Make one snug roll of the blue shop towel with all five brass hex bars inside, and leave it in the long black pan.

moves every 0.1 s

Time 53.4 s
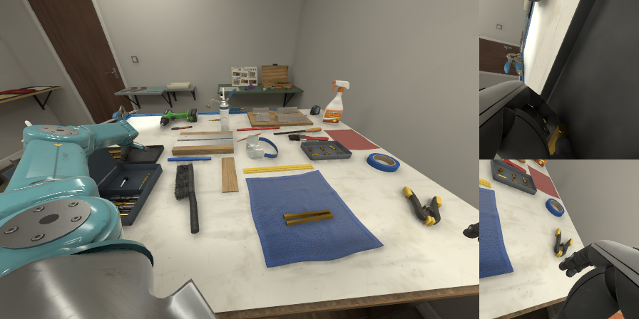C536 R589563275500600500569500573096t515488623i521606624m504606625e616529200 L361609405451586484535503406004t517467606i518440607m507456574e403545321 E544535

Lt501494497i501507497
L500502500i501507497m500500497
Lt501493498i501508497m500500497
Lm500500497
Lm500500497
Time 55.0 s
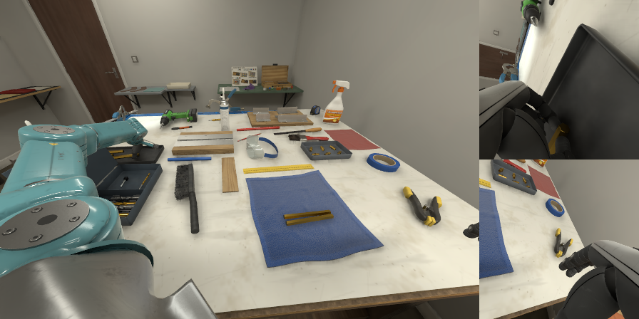C536 R589563275500600500569500573096t515488623i521606624m504606625e617529200 L374609408457589488532503405003t518466606i519441608m507455563e403545321 E544535

L522501505501501496500m500500501
L522501505501501497500
L521500505501501497500
L521500505501501497500
L518501504501501497500
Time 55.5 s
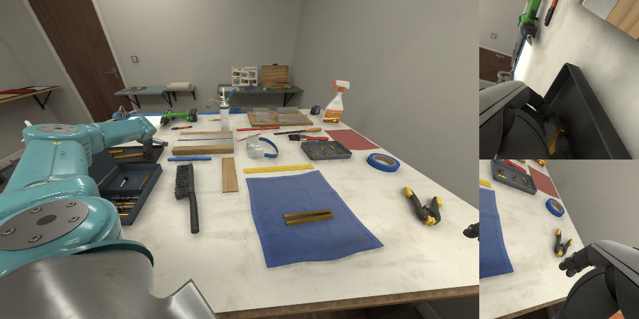C536 R589563275500600500569500573096t515488623i521606624m504606625e617529200 L386609410462592490531503405003t517466606i518441608m507455564e404545322 E544535

L515501503501501497500
L509501502
Li500503499
Lt500499500i500501500
Lt500501500i500499500
Lt500502500i500499500
Lt500503501i500498500
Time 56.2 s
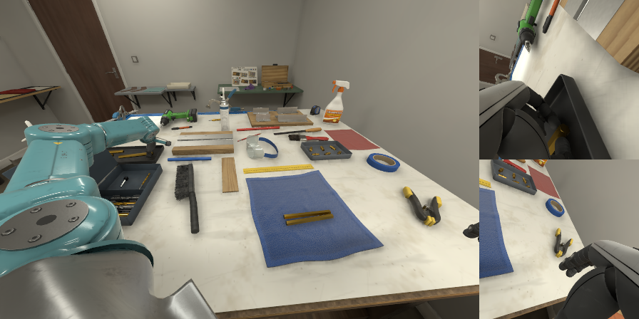C536 R589563275500600500569500573096t515488623i521606624m504606625e617529200 L389609411464593491530503405005t517467606i518440608m507455564e404545322 E544535

Lt500503501i500497500
Lt500504501i500496500
Li499496500
Lt500503499i499497500
Li500498500
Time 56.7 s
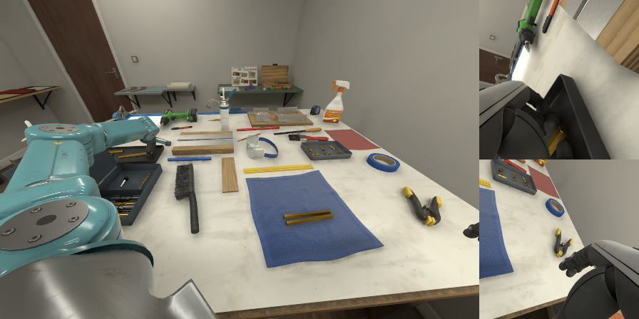C536 R589563275500600500569500573096t515488623i521606624m504606625e617529200 L389609411464593491530503405012t517472606i518435607m507455564e405545322 E544535

Li501500500
Lt500499500
L500499500i500501500
L498493500
L494486499500501500500i499500500m500500502
L486484497500502499500m500501505
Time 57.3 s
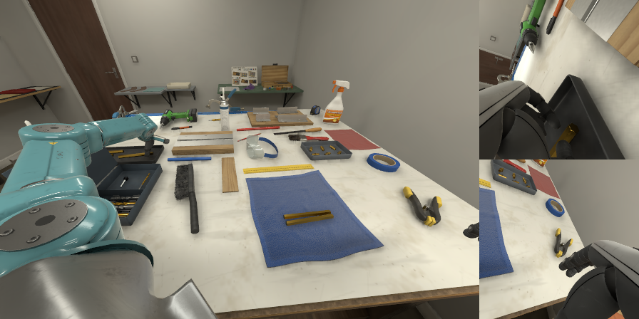C536 R589563275500600500569500573096t515488623i521606624m504606625e617529200 L387605411464593491529503404011t517471606i518436607m507455565e404544321 E544535

L479487495500502499500m500500506
Re499500500 L474490494500503499500m500500506e489501488
L472492493501504498500t501500501m499501505e488502487
L475493494501503498500m499501504e490501489
L480494495500502499500i500499500m500500502e493500493
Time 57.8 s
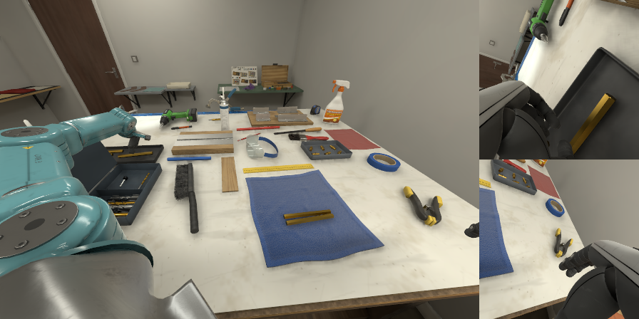C536 R589562275500600500569500573096t515488623i521606624m504606625e617529200 L374600408466594494524503403010t518471607i518435607m506457573e398544315 E544535

L489497498m500500501
L496500499500501500500m500500501
L500501500
hold
L500501500
L500507500500499500500
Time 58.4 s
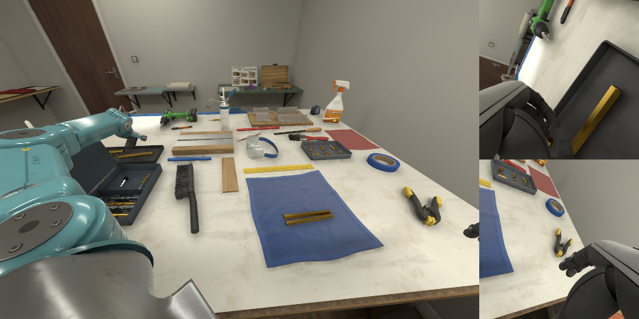C536 R589563275500600500569500573096t515488623i521606624m504606625e617529200 L373600407466594494523503403011t518471607i518434607m506457574e397544315 E544535

L500514499
L500516499500499500500
L500514499
L500511500
L500509500
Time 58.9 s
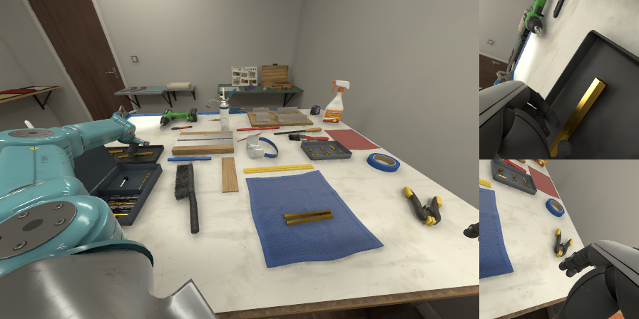C536 R589563275500600500569500573096t515488623i521606624m504606625e617529200 L372607407466594494524503403011t518471607i518434607m506457574e398545316 E544535

L500508500
L500507500
L500504500
hold
Li500501501
Lt500496501i500504501
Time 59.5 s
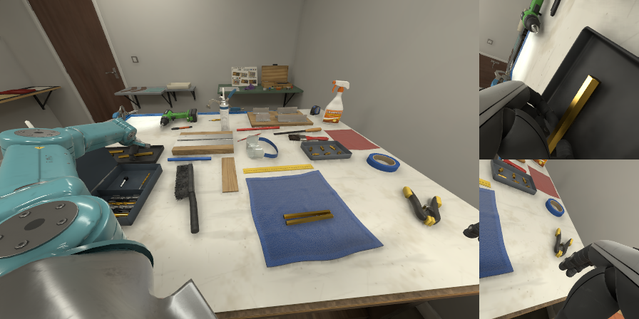C536 R589563275500600500569500573096t515488623i521606624m504606625e616529200 L372609407466594494524503403010t517471606i518435607m506456574e399545317 E544535

hold
Li500505500
Lt501498500i501505500
hold
Li500499500
Lt501500499i500502499m500500499
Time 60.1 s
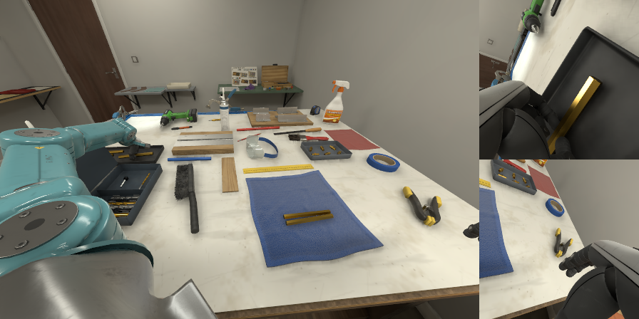C536 R589563275500600500569500573096t515488623i521606624m504606625e616529200 L372609407466594494524503403004t517467606i518439607m506456574e399545317 E544535

Lt501497498i501505498m500500497
Lt501494497i501507497
Lm500500497
Lt501493498i501507498m500500497
Lm500500497
Lm500500497
Lm500500497
